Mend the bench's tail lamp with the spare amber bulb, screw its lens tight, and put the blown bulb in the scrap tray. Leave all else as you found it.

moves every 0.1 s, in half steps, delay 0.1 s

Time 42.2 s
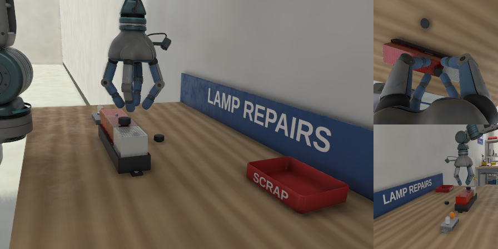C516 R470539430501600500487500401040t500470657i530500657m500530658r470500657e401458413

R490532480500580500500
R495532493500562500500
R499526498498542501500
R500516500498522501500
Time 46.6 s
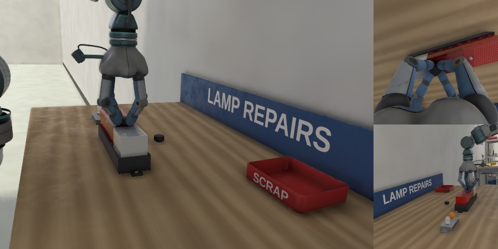C516 R466547425500600500553500585019t500481656i518500656m500519657r479500657e403458399

R501494497498376501500
R501494497500378500500
R501494497500378500500
R502494499499378498500
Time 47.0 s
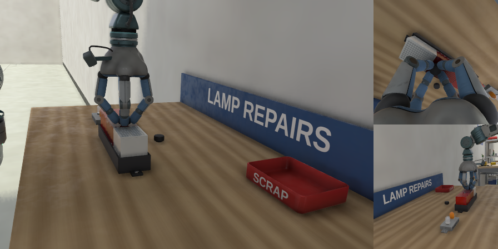C516 R466547425500600500467500594019t500481656i518500656m500519657r480500657e404458397

R502494499499378498500i450500451m500446444
R502494499500376500500
R502494499500384500500
R502494499499426498500
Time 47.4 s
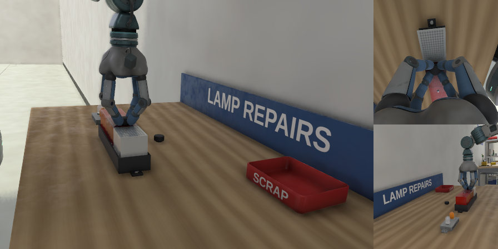C516 R467547425499600500406499535019t500481656i518500656m500519657r479500657e405458395

R502494499499472498500
hold
hold
R502496499t500530480i459500467m500454462r545500464
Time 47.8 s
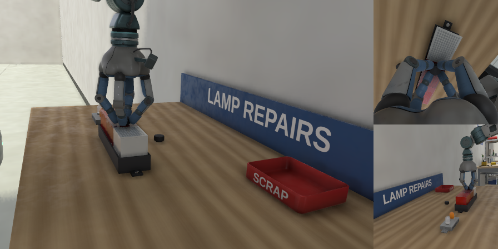C516 R467547425499600500400499502019t500481656i518500656m500519657r479500657e405459395

R502498499499508498500t500511495i484500492m500482491r518500491
R502500499500520500500t500499500i501500500m500501500r499500500
R502500499500538500500t500497500i503500500m500503500r497500500
R502500499500574500500t500495500i504500500m500504500r496500500
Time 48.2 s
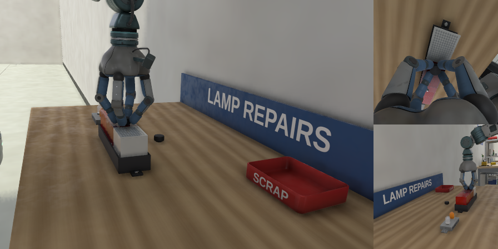C516 R467547425499600500401499511023t500479657i520500657m500522658r477500658e405459395

R500500500500606500500i503500499
R498500501500622500500t500498500m500501499e498498501
R498502501500624500500
R500502500500624500500i502500501m500502500
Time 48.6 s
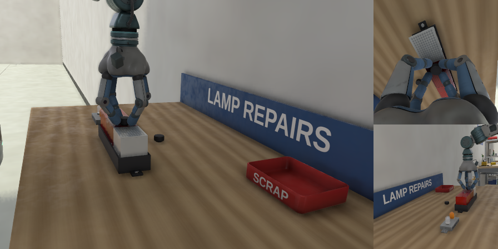C516 R467547425500600500434500575030t500475657i523500656m500525658r474500657e405458396

R501500502500624500500t500499500i502500501m500502500r499500500
R501500502500626500500i502500501
R499500498501626502500t500498501i502500501
R500500500501624502500
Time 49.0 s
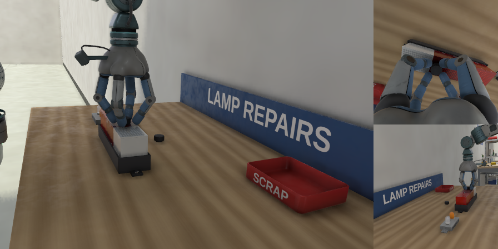C516 R467547425501600500507500600032t500475657i525500657m500526657r474500657e404458398

R500498500500624500500i502500500
R498500501500624500500
R498500501500624500500i501500500e497500510
R500500500501624502500
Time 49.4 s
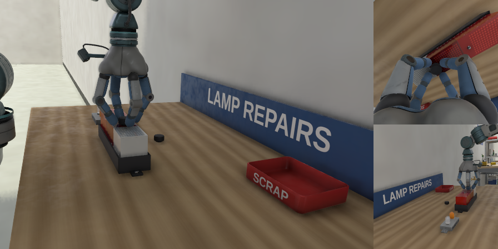C516 R467547425501600500588499547034t500473658i527500657m500527657r474500658e403458400

R500500500501624502500
R500500500500624500500
R501500502500624500500
R500500500500624500500
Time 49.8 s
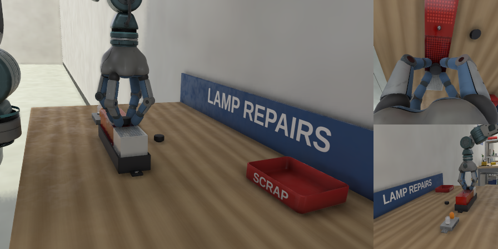C516 R467547425500600500592500461034t500473658i527500658m500527657r474500658e402458403

R500500500500624500500
R498498501500624500500
R498498501500624500500e495502519
R500500500500624500500
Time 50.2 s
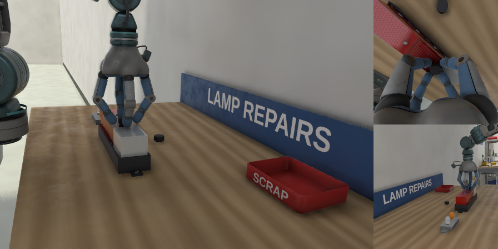C516 R467547425500600500527500404034t500473658i527500658m500527657r474500658e400458409

R502500499500624500500
R500500500500624500500
R498500501500616500500
R500500500500574500500
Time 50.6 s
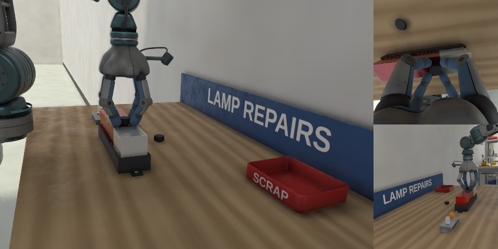C516 R467547425500600500451500413034t500473658i527500658m500527657r474500658e399458414

R500500500498530501500
hold
hold
R500500500500494500500t500505500i495500500m500495500r505500500
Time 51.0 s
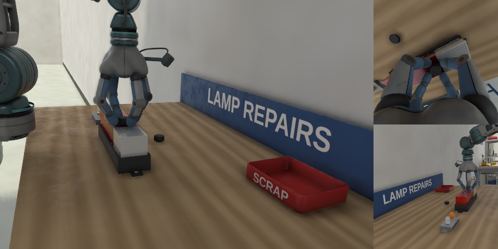C516 R467547425500600500425500434034t500473658i527500658m500527657r474500658e399458416

R500500500500488500500
R500500500500474500500t500505500i495500500m500495500r505500500
R500500500500456500500t500505500i495500500m500495500r505500500e501500482
R500500500500424500500t500501500i495500500m500495500r501500500
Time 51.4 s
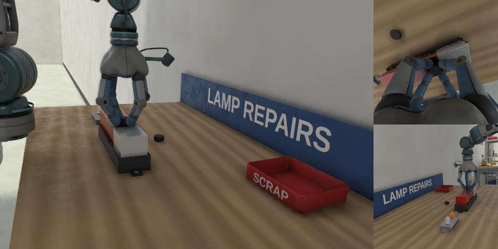C516 R467547425500600500434500424026t500478658i523500658m500522658r478500658e399458416

R499498498500394500500t500502499i498500499m500498499r502500499
R500498500500378500500t500509496i488500494m500488494r513500494
R500500500501376502500t500517491i478500487m500478487r524500487
R500498500501376502500t500521488i471500482m500471482r530500482
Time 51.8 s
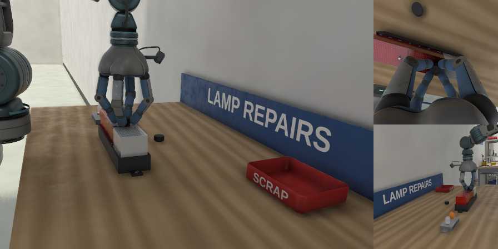C516 R467547425500600499504499400022t500479658i521500657m500520657r479500657e400458411

R500498500502376499500t500520489
R500496500502376499500
R500496500500376500500t500519490r528500483e508500471
R500496500500374500500
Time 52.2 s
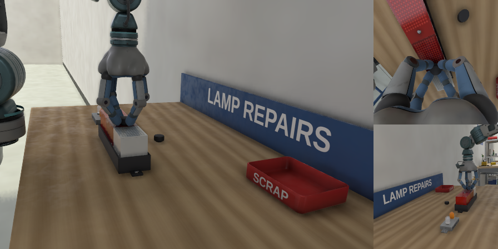C516 R467547425500600500580500440021t500480657i520500657m500520657r480500657e401458406

R500496500500374500500
R500494500500376500500
R500494500500376500500
R500494500500376500500
